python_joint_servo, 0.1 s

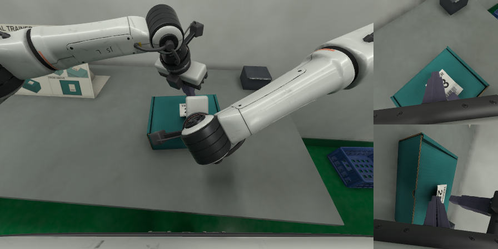R joints 103 13 -112 127 -137 88 28, 465 -16 128, 77 5 -64, 64 4 77, 0. L joints 93 19 -88 93 -104 75 44, 541 -16 147, 36 -22 -91, -52 -85 0, 0. Torso joints 322. Base. Head 0 52. Camera 145 0 485, 62 0 -78, 0 -100 0
right.servo_j([1.805, 0.230, -1.954, 2.214, -2.400, 1.536, 0.495])
right.gripper.move(0.000)
left.servo_j([1.628, 0.334, -1.533, 1.627, -1.812, 1.309, 0.775])
left.gripper.move(0.000)
torso.move(0.322)
base.move(0.000, 0.000, 0.000)
head.move(0.001, 0.901)

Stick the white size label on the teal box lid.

right.servo_j([1.795, 0.228, -1.964, 2.218, -2.413, 1.539, 0.506])
left.servo_j([1.606, 0.336, -1.547, 1.632, -1.837, 1.289, 0.785])
